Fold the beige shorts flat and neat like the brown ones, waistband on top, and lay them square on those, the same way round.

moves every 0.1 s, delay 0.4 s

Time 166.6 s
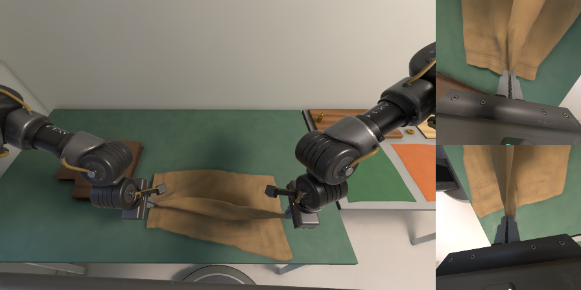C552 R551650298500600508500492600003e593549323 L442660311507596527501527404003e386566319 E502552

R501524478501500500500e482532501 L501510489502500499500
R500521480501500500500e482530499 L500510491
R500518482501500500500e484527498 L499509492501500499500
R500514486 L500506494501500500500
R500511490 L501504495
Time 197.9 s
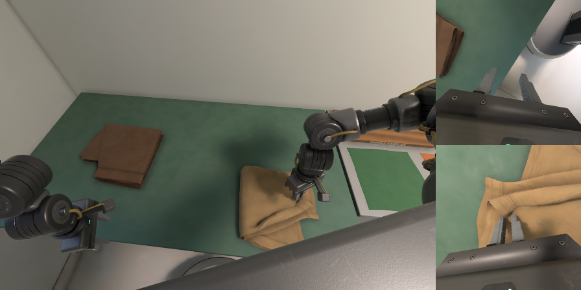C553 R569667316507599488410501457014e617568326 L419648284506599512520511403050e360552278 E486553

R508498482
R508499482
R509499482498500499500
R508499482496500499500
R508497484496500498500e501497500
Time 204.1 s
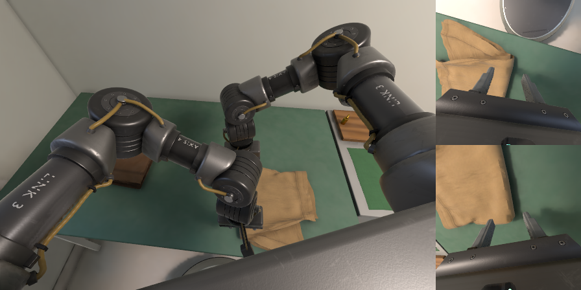C553 R521655340515599499402515509062e561554347 L517655289516599504402515509059e455565311 E486553

R503511501 L503511501499501499500e497517497
R504515500499500500500 L504515501e494525496
R503517501 L503517501499500499500e497523495
R503517501 L502517500
R502515500 L502515500
R501513499 L502513500500500500500e500513496
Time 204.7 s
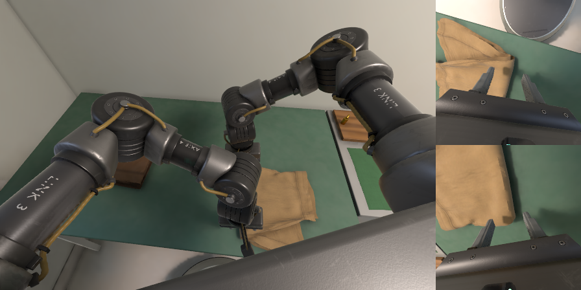C553 R522659340515599499402516509062e561558347 L518659290516599503402516509059e453572310 E486553

R500512500 L501512500e499515495
R500510500 L500510500e497516495
R500508500 L500508500e497514496
R501507499 L500506500
R501505500 L500504500
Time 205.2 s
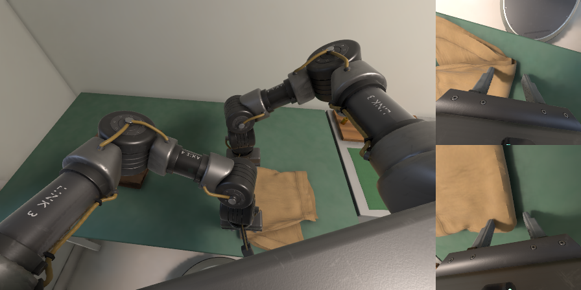C553 R523666340515599498402516509062e561562346 L519667290517599502402516509059e453578308 E486553

hold
L500501500
hold
hold
hold
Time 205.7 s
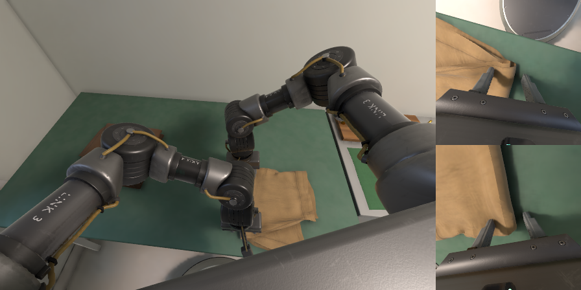C553 R524670340516599498402516509062e561565346 L519670290516599502402516509059e453583306 E486553

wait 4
R501500499501500500493 L502500500500500500496
R502501499501500499488 L503501500500500500490
R503501500 L504501499499500499500
R503500500500500498493 L503500499499500498495
R504500500500500497500 L503500500500500497500
R503500500500500497495 L503500500500500497494
R503500499499500497500 L503500499500500497500
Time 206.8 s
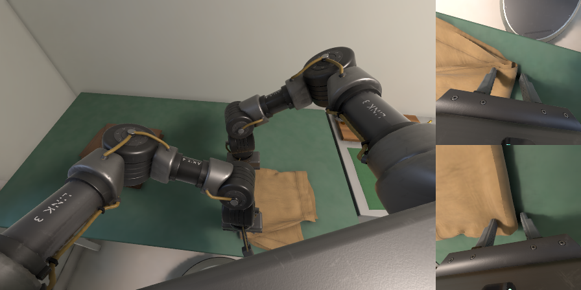C553 R524671340516599499402517509050e561565346 L520671290517599502402517509049e453584306 E486553

R503500499499500496494 L503500499500500496495
R504500500499500495500 L503500500500500495500
R504500500500500495495 L503500500499500494494
R503501500500500494500 L503501500499500493500
R504501499499500493494 L503501499499500493495
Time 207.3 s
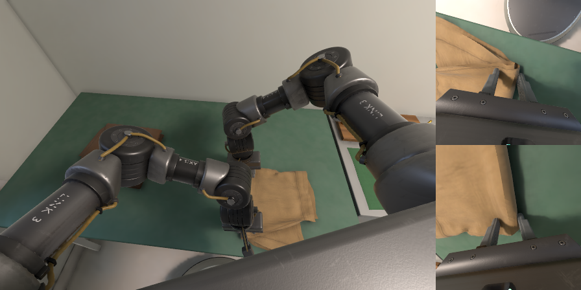C553 R526670340522598498403522509033e558565346 L522671290523597501403522509033e450585306 E486553

R504500499499500493500 L503500499499500494500
R504500499499500493494 L504500500499500495494
R504500500 L505500500
R504500500500500498493 L504500500500500499494
R505499500 L504499500
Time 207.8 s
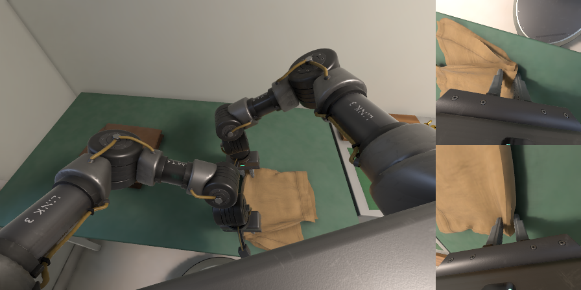C553 R528670340532595497406533508023e552566345 L523671290533594500406533509023e443588306 E486553

R504500499 L504500500
hold
hold
R501502500
R501502500500500500495 L501501499500500500495
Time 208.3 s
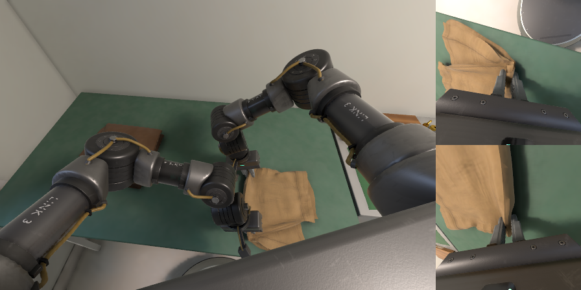C553 R530670340536593497407537508013e550566345 L525670290536593500407536509013e442589306 E486553

hold
L500501500
R501502500
R501502500500500501494 L500502500500500500495
R501502500500500501494 L500502500500500500495
R500502500500500501495
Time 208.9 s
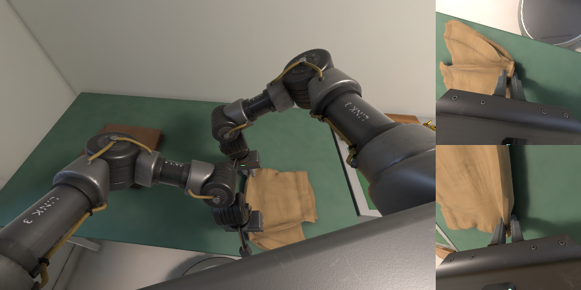C553 R530670340537593497407537508011e550566345 L525670290536593500407536509009e443589306 E486553

R500503500500500500495 L498504500
R500503500500500500495
hold
hold
hold
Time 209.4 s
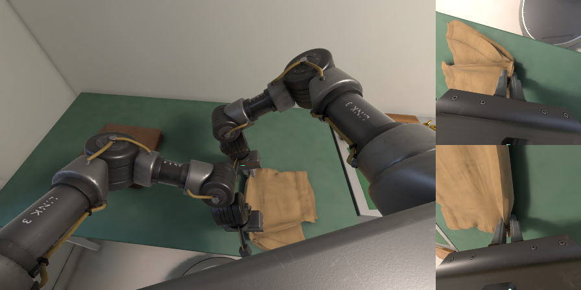C553 R530669340536593497407536508010e550566345 L526669290537593500407537509007e442589306 E486553

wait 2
R501500501499500501500 L498502500500500502500
R501496501 L498499500500501503500
R501493502500501502500 L498495500
R500490501500501502500e506488502 L498491501500501503500
R499486501500501503500e503480503 L497486501501501503500
R498482502500502503500e503476503 L496482501501502503500
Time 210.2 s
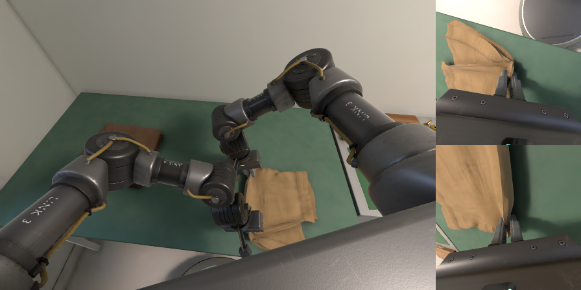C553 R530669340536593497407536508010e550566345 L525669290536593500407536509007e442589306 E486553

R499479502500503503500e507479503 L494480501501502503500
R499477502500504503500e511480502 L493477502501503504500
R498477502501504504500 L492477503501504504500
R498477503501504504500 L491478503501504504500
R497479502500505504500 L489480504501505504500
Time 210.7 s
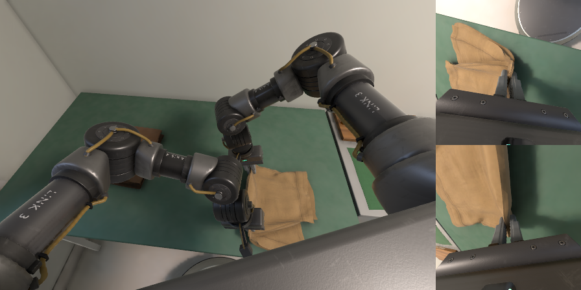C553 R530661341532595496406532511009e554556347 L523661290532595501406531512007e445581308 E486553

R496479503500506504500 L487479504501505505500
R495481503501506505500 L484479506501506505500
R494480504502507505500 L482480506501507505500
R493481503501508505500 L479481508502509505500e492468506
R492481504501509505500 L477481508502509505500e494462505
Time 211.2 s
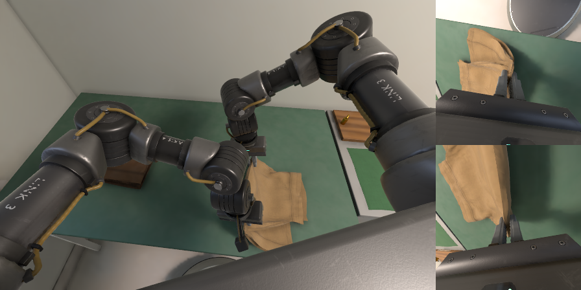C553 R528650342524597494405525519009e561548347 L518651292524597500405524520007e446570311 E486553

R492481503502510505500 L475481509502510506500e490466504
R492481503502511506500 L475481509502510506500
R491482502502511505500 L475482509502510505500
R491483502502510505500 L475483509502510505500e486475501
R491484501503510505500 L475484509502510505500e487470500
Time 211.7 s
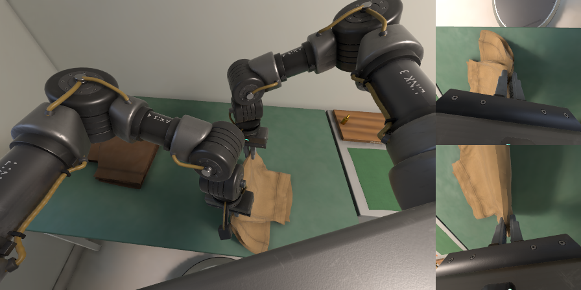C553 R525640344515599494407516533009e567542346 L508640296516599501407515534007e442554314 E486553

R491484500503511505500 L476484508502510505500e491466498
R492485499502511504500e503485497 L477484507502510505500e488470498
R492484499502510504500e501479496 L478484507502510504500e488476497
R492485497503510504500e501481496 L477485508503510504500
R491485497503510504500e503488497 L477485508503511504500
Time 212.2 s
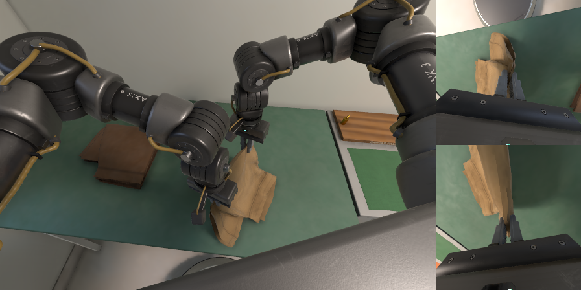C553 R521633344506600496413507549009e572538345 L496633300508600502413506549007e436544314 E486553

R492485497502511503500 L478485508503511504500
R492485497502511503500 L478485509503511503500e485477494
R492486496503511503500 L478486509502510503500e486472492
R491486495504511503500 L478486509503510503500e488472491
R491487495503511503500 L479487508503511503500e487480492
